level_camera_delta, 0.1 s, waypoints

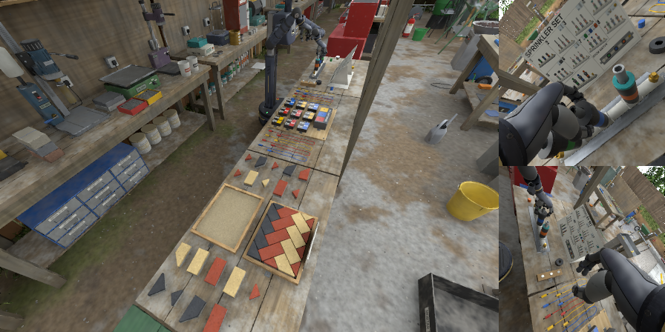R 431 537 1953, 0 100 1, 95 0 31, 27, tips 15 26 124, 23 68 126, 7 68 125, -10 40 66, -21 39 59. L 707 801 2350, -1 100 1, -82 -1 58, 48, tips 15 -14 124, 24 -76 126, 6 -77 125, -10 -40 64, -21 -39 58. Base. Camera 959, -4 72 69, 100 5 0

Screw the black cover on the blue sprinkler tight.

R501499501499499500501t500500500r500500499l500500500 L500500501499573501484t500482497i499510498m500510498r500500496l501500498 B500500500
